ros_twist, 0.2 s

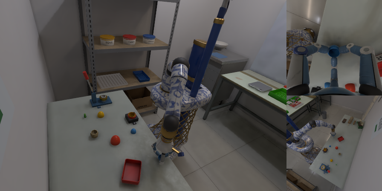R 421 464 798, 0 1 -100, 99 -13 0, 29, tips 0 -24 133, 19 11 133, -19 11 133. Base. Camera 808 829 1527, -43 -71 -56, -88 46 11

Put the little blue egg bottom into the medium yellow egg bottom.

twist: {linear: {x: 0.000, y: 0.001, z: 0.021}, angular: {x: 0.00, y: 0.00, z: 0.00}}
gripper: {position: 0.014}
thumb: {thumb_x: 0.000, thumb_y: 0.005, thumb_z: -0.002}
index: {index_x: -0.008, index_y: -0.005, index_z: -0.006}
middle: {middle_x: 0.008, middle_y: -0.005, middle_z: -0.006}
cmd_vel: {linear: {x: 0.000, y: 0.000}, angular: {z: 0.00}}
